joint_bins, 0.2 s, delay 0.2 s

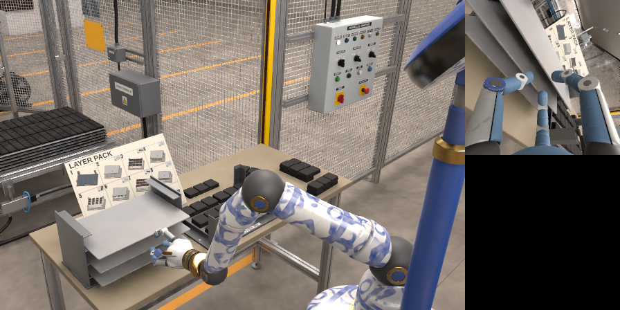R joints -39 57 -12 106 33 -60 60, 687 215 930, 99 2 -17, 10 -87 49, 34, tips 0 -25 147, 22 12 146, -21 13 146. Torso joints 553. Base. Camera -297 853 1773, 65 -63 -43, -69 -73 1

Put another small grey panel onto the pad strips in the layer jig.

128 129 128 127 128 127 129 61 128 128 128 128 128 128 128 128 128 128 128 128 128
